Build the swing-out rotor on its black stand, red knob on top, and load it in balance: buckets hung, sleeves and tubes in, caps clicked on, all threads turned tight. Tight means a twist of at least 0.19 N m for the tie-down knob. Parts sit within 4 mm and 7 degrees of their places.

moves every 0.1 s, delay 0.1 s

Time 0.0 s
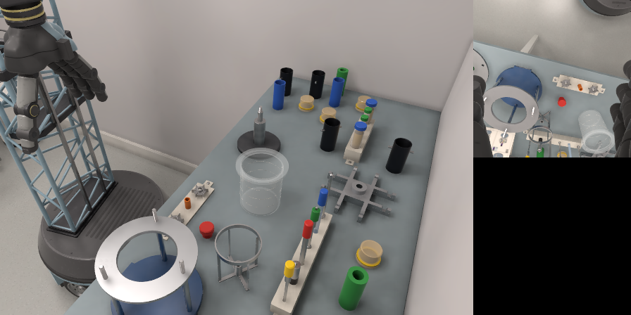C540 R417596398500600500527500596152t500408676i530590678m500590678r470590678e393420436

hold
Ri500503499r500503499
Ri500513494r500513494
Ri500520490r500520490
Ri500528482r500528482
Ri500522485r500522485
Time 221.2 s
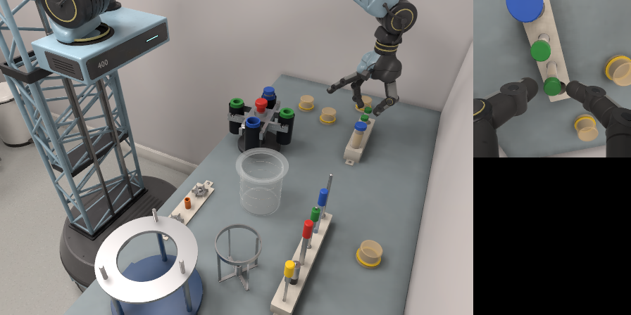C540 R604652490499600500431499572032t500471676i530624657m500527678r470625657e503526485

Rt500505500m500495500
Rt500505500m500495500
R500500500t500505500m500495500
Rt500505500m500495500
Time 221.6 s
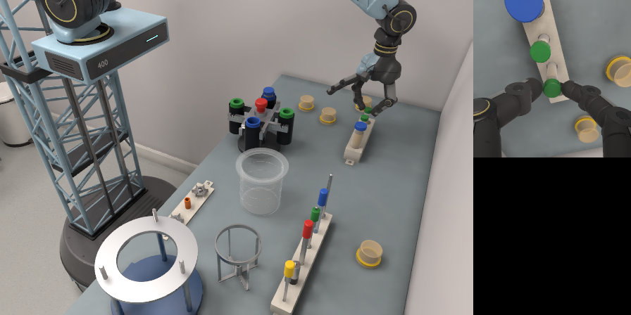C540 R604652490500600500431500572020t500477676i530624657m500521678r470625657e503526485

Rt500501500m500498500
Rt500503499i500498502m500494498r500498502
Rt500505498i500494505m500489496r500494505
Rt500507497i500493506m500488495r500492507
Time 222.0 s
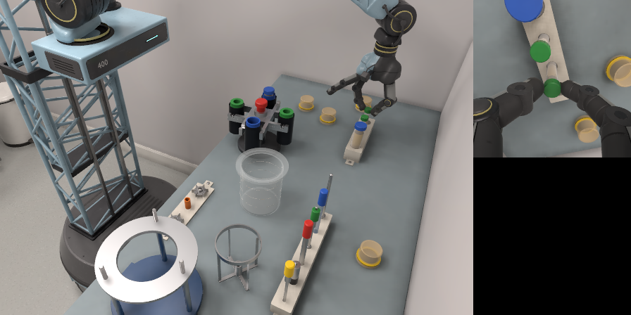C540 R604652490500600500431500572018t500478676i530624657m500520678r470624658e503526485

Rt500508497i500492506m500487495r500492506
Ri500492506r500492506
R500497500i500492506m500488496r500492506
R500485500i500492505r500492505
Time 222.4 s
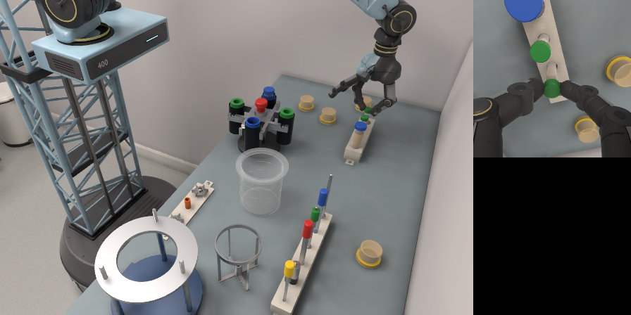C540 R604652490500600500431500572017t500479676i530614665m500519678r470614666e503526485

R500471500i500492505r500492505
R497461499500504500500i500492505r500493505
R493461498500509500500i500492505r500492505
R484465496500514500500i500492505r500494503
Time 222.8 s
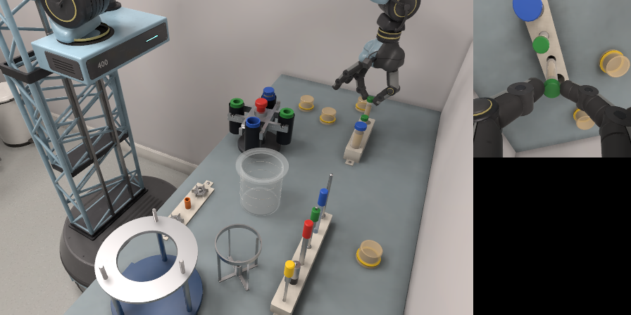C540 R603640490500600500433500575017t500479676i530605671m500519678r470606671e500521485

R474470494500518501500i500492504r500500499
R467474492500520501500i500494503r500500499e476462505
R465477492500520501500r500497501
R464480493500520501500i500497501r500494503
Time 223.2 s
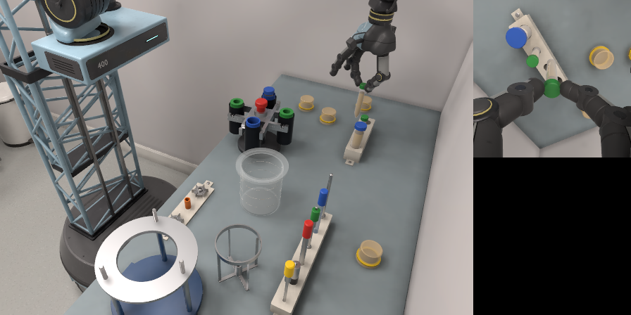C540 R593628488500600500454500589017t500479676i530597676m500519678r470602673e492506486

R464481491500520500500r500493503
R463482491500520501500
R462482491500520501500
R462483492500520501500
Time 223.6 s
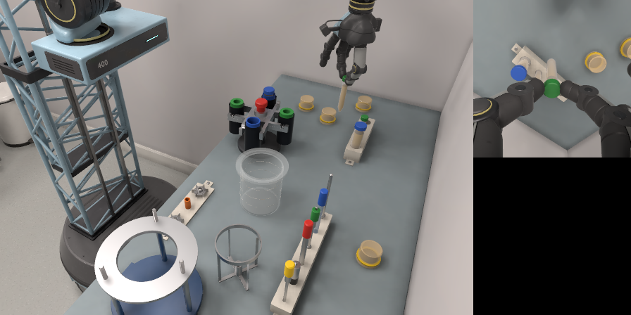C540 R578621485500600500482500598017t500479676i530594676m500519678r470595676e480492488

R463484491500519501500
R462484492501519501500
R462485491501520501500
R461485491500520501500
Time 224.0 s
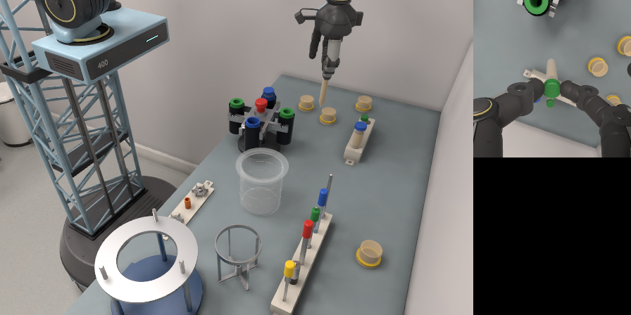C540 R562614481501600501510499599017t500479676i530594676m500519678r470594676e468480491

R461487491500520501500
R462490491500520501500
R463494491500519501500
R471502493500515501500
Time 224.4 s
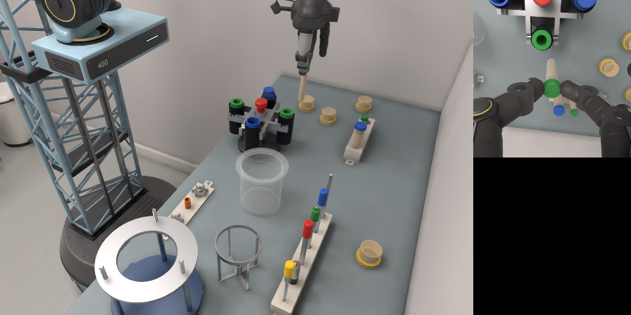C540 R546609478501600501538499592017t500479676i530594676m500519678r470594676e456471493

R481508496500511500500
R491508498500506501500
hold
hold
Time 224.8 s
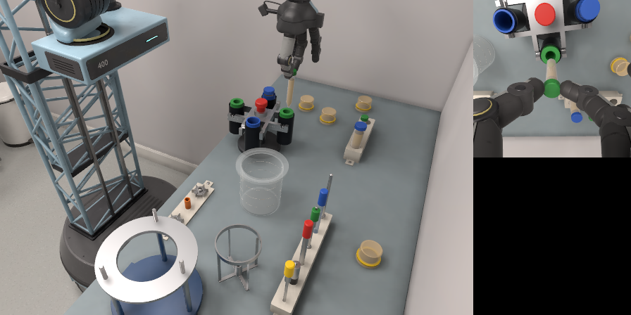C540 R539612476501600501551499586017t500479676i530594676m500519678r470594676e451468495

R500500500500500500500
hold
hold
hold
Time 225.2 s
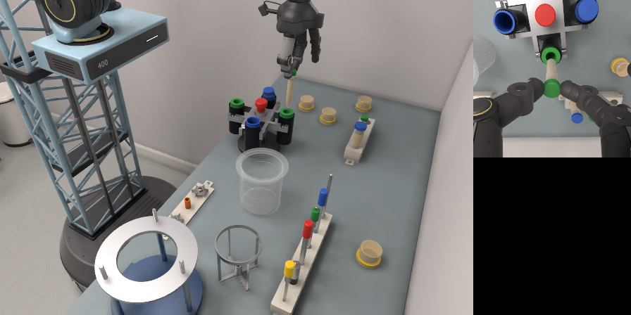C540 R539612476500600501551499586017t500479676i530594676m500519678r470594676e451469495

hold
hold
hold
hold
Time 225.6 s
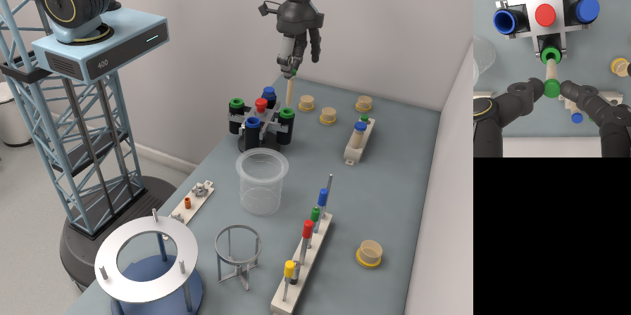C540 R539612476500600501551499586017t500479676i530594676m500519678r470594676e451469495

hold
hold
hold
hold
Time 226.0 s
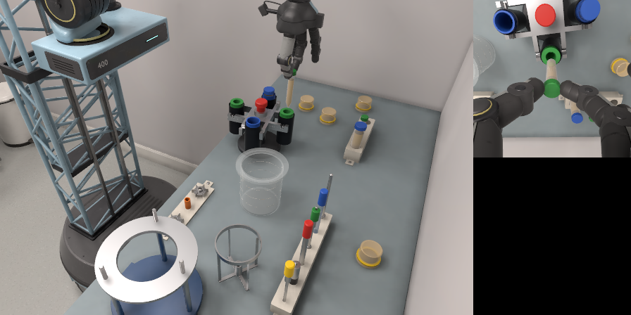C540 R539612476500600501551499586017t500479676i530594676m500519678r470594676e451469495

hold
hold
hold
hold
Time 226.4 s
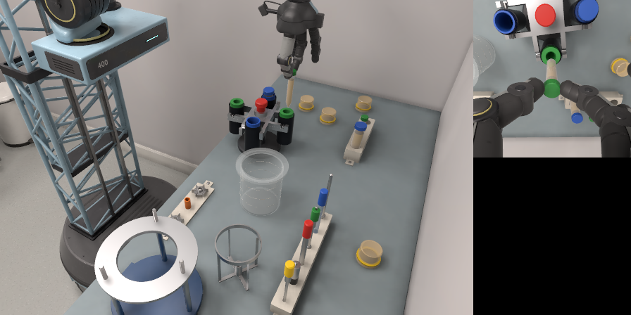C540 R539612476500600501551499586017t500479676i530594676m500519678r470594676e451469495

hold
hold
hold
hold
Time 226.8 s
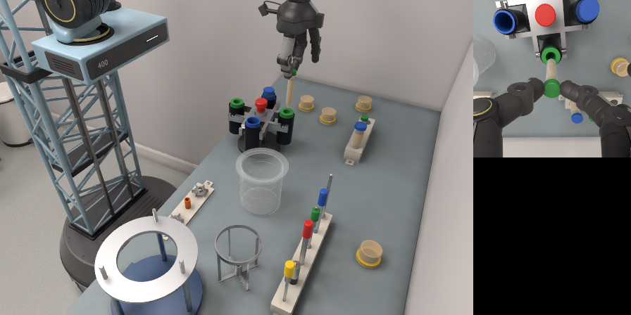C540 R539612476500600501551499586017t500479676i530594676m500519678r470594676e451469495

hold
hold
hold
hold
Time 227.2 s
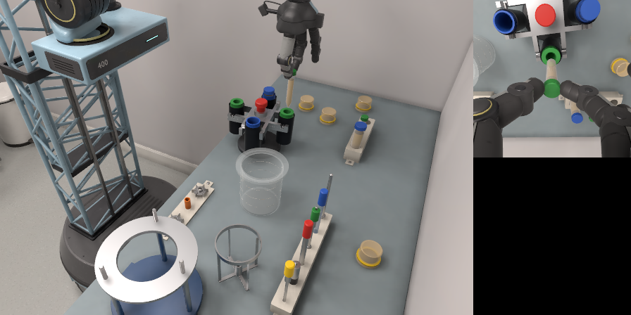C540 R539612476500600501551499586017t500479676i530594676m500519678r470594676e451469495

R499507500
R498514500
R498517500
R500515500
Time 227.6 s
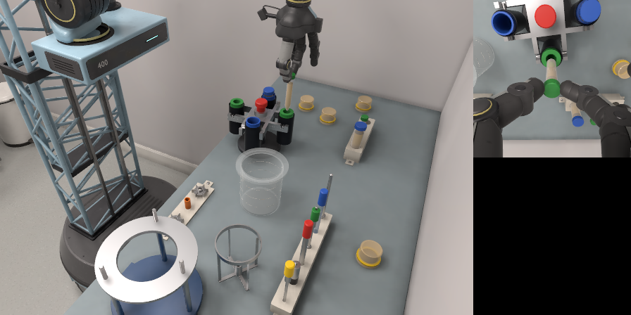C540 R539615476500600501551499586017t500479676i530594676m500519678r470594676e453469494

R500518500
R500523499
R500532499
R500537500
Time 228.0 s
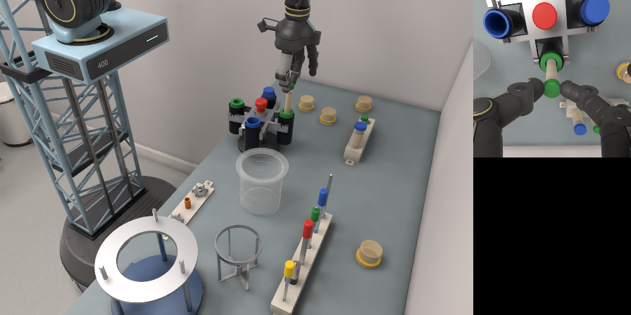C540 R539624476500600501551499586017t500479676i530594676m500519678r470594676e457472493

R500536500e521515498
R500529500
R499521500
R499514500
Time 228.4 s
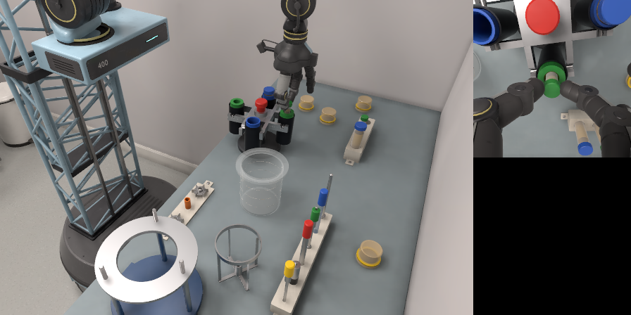C540 R539637476500600501551499586017t500479676i530594676m500519678r470594676e466478491

R500507500
R500502500
hold
hold
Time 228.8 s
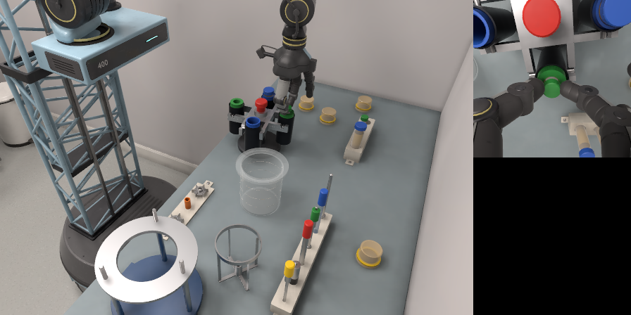C540 R539640476500600501551499586017t500479676i530594676m500519678r470594676e468480490

hold
hold
hold
hold
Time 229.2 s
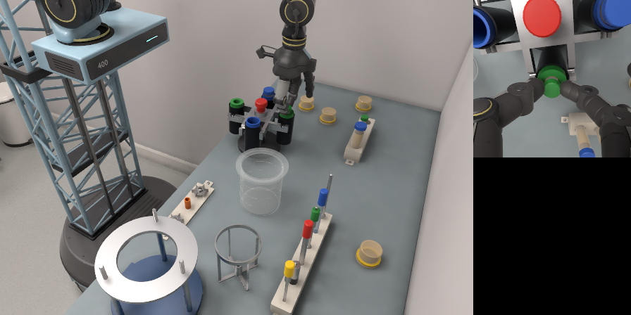C540 R539640476500600501551499586017t500479676i530594676m500519678r470594676e468480490

Rm500489496
Rt500504499m500494498
Rt500499500m500500501
Rm500501500
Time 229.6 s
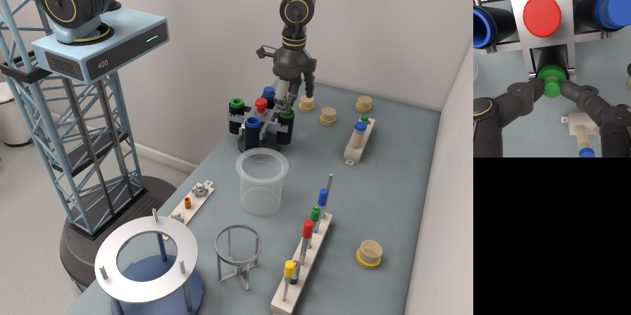C540 R539640476500600501551499586017t500479676i530594676m500519678r470594676e468480490

Rt500499500
Rt500499500m500501499
R500498500500501500500t500498500m500501500
R501487500500503500500t500494500i500504498m500506500r500504498
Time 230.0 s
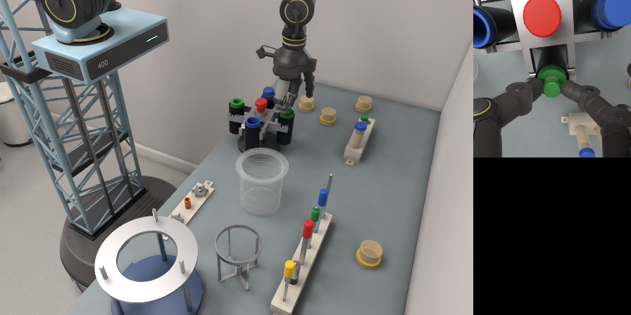C540 R539640476500600501551499586021t500477676i530594676m500521678r470594676e468480490

R505476500500505500500t500498500i500512494m500502500r500511494
R518475498500511500500t500496500i500520489m500504500r500520489
R532484496500516500500t500494500i500520488m500505500r500520488
R542494495500519500500t500491500i500517488m500509500r500514491
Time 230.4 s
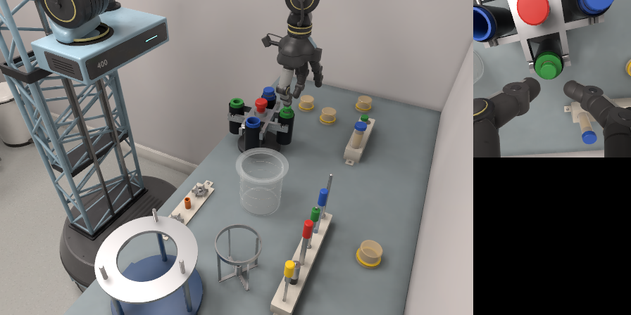C540 R544632475501600501560499580028t500473676i530608669m500525678r470608669e465478492

R543500495500520500500i500512491r500512491
R543503495500520500500i500508494
R543505495499520500500r500506495
R543507495499520500500i500501499
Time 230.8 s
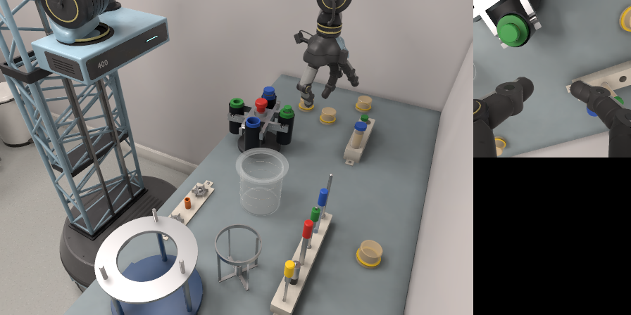C540 R564632473500600501582500557044t500465676i530624658m500533678r470623658e478488495

R543508495500519500500
R543509495500519499500i500501499r500501499e528530507
R542511495500519499500i500503497e528531509
R540514497499519499500e527533507
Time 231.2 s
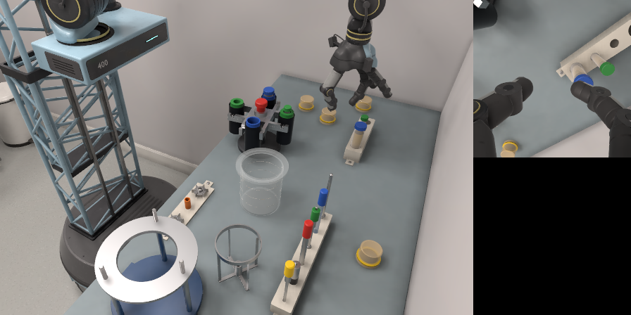C540 R579635471500600501594500535045t500465676i530622659m500533678r470624657e487497497

R537518496499519499500e526535504
R527520496500516499500e520530503
R516518498500511499500e514521502
R506511499500506499500
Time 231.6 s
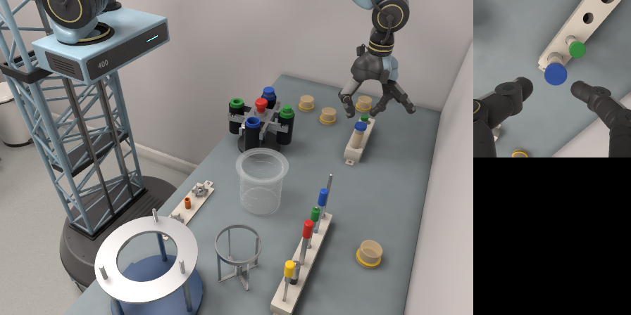C540 R593643470500600500599500511045t500465676i530622659m500533678r470625657e497511499

hold
hold
hold
hold
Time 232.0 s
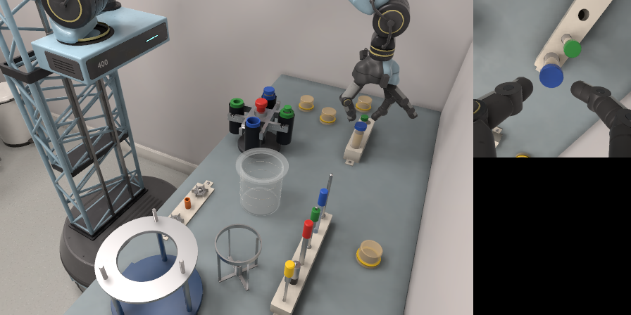C540 R593644470500600500600500507045t500465676i530622659m500533678r470625657e499514499

hold
hold
hold
hold
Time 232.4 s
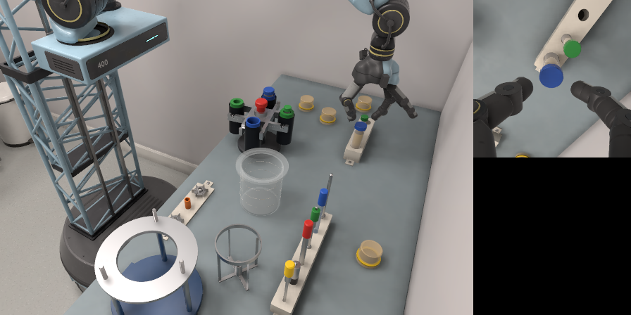C540 R593644470501600500600499507045t500465676i530622659m500533678r470625657e499514499

hold
hold
hold
R500507501
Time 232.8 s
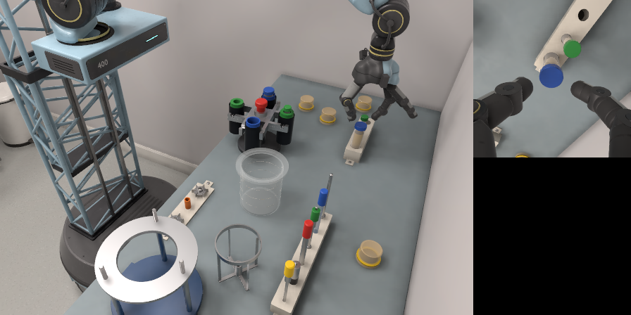C540 R593644470501600500600499507045t500465676i530622659m500533678r470625657e499514499

R500515502
R500519502
R500516501t500502500i500502498m500498500
R500510500t500505500m500495500
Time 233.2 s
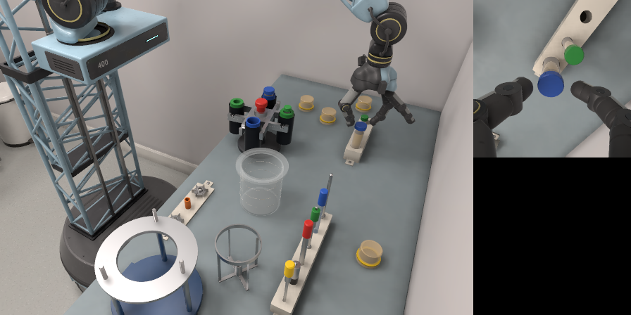C540 R593650470500600500600500507045t500465676i530622659m500533678r470625657e501516499

hold
R500502500t500505500i500503497m500495500
Rt500505500m500495500
Rt500505500m500495500
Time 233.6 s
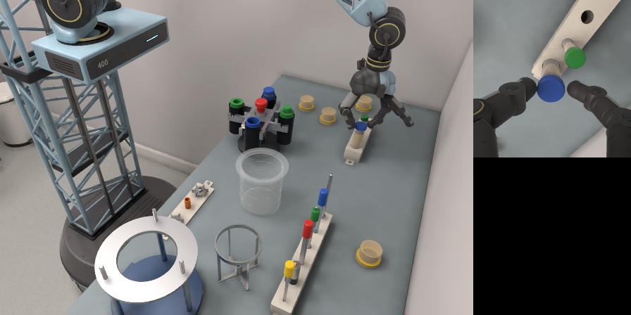C540 R593652470501600500600499507035t500470676i530621660m500528678r470625657e501518499

Rt500505500m500495500
Rt500501499m500497499
Rt500504498i500502498m500493497r500497503
Rt500506498i500498502m500488496r500493506
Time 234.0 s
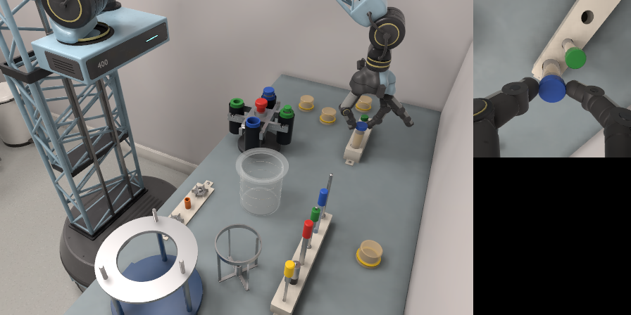C540 R593652470501600500600499507030t500472676i530621661m500525678r470624657e501518499

Rt500508498i500494505m500488496r500493506
Rt500508498i500492506r500492506
Ri500492506r500492506
R500497499i500493505r500492506
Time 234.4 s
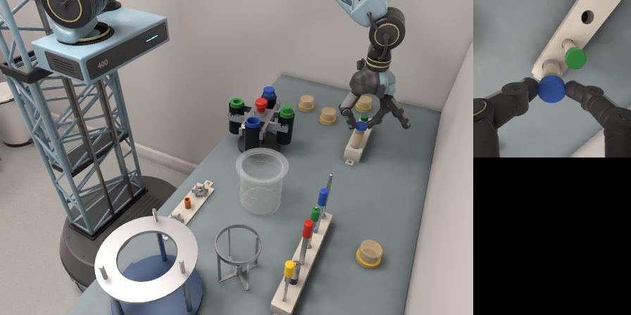C540 R593652470501600500600499507029t500473676i530614666m500524678r470616664e501518499

R500485499i500494504r500492505
R499470500r500492505
R497457500500501500500i500496502r500492505
R493452500500502500500i500497502r500492505
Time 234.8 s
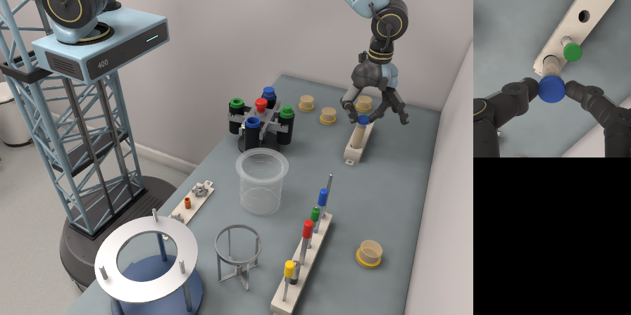C540 R593645470501600500600499507029t500473676i530607670m500524678r470607670e500515499

R480454498500505500500i500496502r500492504
R466458497500509501500i500496502r500495502
R454465497500511501500
R449473496500512501500i500497502r500496501
